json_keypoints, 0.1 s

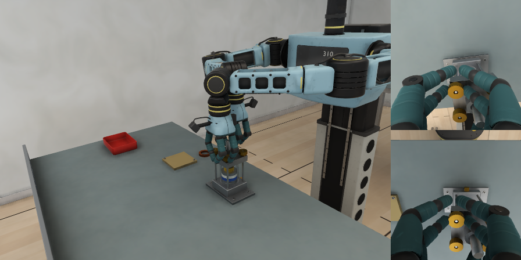R 474 -34 143, 0 0 -100, 0 100 0, 3, tips 19 -12 129, 19 7 127, -19 19 131, -19 -17 130. L 572 24 142, 0 1 -100, -14 -99 -1, 2, tips 19 12 128, 19 -7 127, -19 -18 131, -19 18 130. Base. Camera 1025 622 530, -49 -79 -37, -83 55 -6
{"right": {"points": [473.9, -33.4, 263.0, 473.9, -45.2, 143.0, 473.9, -21.8, 143.0], "thumb": [18.6, -12.1, 128.7], "index": [18.6, 7.5, 127.2], "middle": [-18.6, 18.9, 130.7], "ring": [-18.6, -17.5, 130.5]}, "left": {"points": [572.0, 23.2, 262.3, 570.4, 13.0, 142.2, 573.4, 35.2, 142.3], "thumb": [18.8, 11.6, 128.5], "index": [18.6, -7.0, 126.9], "middle": [-18.6, -17.9, 130.9], "ring": [-18.6, 18.0, 130.5]}, "base": [0.0, 0.0, 0.000]}

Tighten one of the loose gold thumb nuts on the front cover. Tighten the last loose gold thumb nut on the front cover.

{"right": {"points": [476.2, -41.7, 263.4, 484.9, -60.4, 143.4, 467.3, -22.2, 143.5], "thumb": [18.6, -20.3, 130.6], "index": [18.6, 20.2, 130.7], "middle": [-18.6, 20.4, 130.7], "ring": [-18.6, -20.0, 130.5]}, "left": {"points": [571.1, 32.4, 262.6, 578.2, 13.2, 142.6, 565.0, 52.4, 142.6], "thumb": [18.8, 20.3, 131.0], "index": [18.6, -19.8, 130.5], "middle": [-18.6, -19.9, 130.9], "ring": [-18.6, 20.0, 130.5]}}
